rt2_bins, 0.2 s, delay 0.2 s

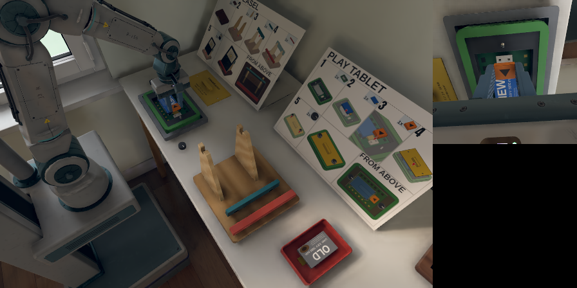R 430 50 820, 0 -1 -100, -100 7 0, 29. Camera 173 -568 1473, 34 49 -80, 81 -58 -2

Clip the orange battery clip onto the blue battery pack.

0 128 128 120 128 128 128 255
